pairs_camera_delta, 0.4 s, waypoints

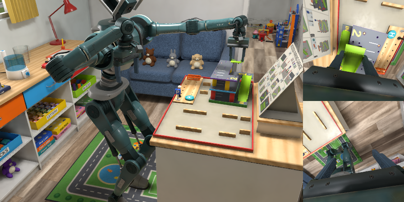R -101 -112 1211, 3 89 46, -57 39 -73, 110. L 484 -238 1597, 4 89 45, -93 -13 35, 55. Base. Camera 800, -3 -89 -46

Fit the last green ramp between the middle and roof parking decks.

R: position x=+0 y=+0 z=+0 | L: position x=+2 y=+50 z=+23 rotation rx=+0.1 ry=+0.0 rz=+0.0 grip=-10 | base forward=+0 left=+0 turn_left=+0.0
